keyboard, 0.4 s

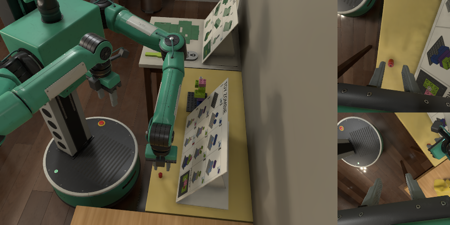R -208 731 703, 1 100 1, 80 0 -61, 51. L -30 1003 600, 0 100 2, 99 1 -10, 36. Camera 1061, 0 75 66, 100 0 0

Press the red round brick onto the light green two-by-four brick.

L> a8 f6 s19 k1
